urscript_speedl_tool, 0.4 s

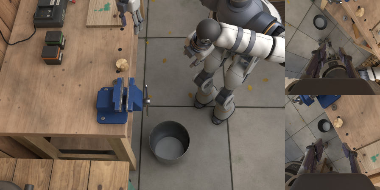R -129 993 800, -1 99 -17, -83 8 55, 60. L 96 943 605, -13 96 25, -60 -28 75, 40. Camera 2064, -7 90 44, 100 8 0

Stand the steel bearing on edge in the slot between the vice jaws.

speedl(in_tool([0.141, 0.047, 0.164, 0.22, 0.33, -0.53]), a=5) # right
rq_move(128) # right
speedl(in_tool([0.051, -0.005, 0.027, -0.64, -0.13, 0.16]), a=5) # left
rq_move(192) # left
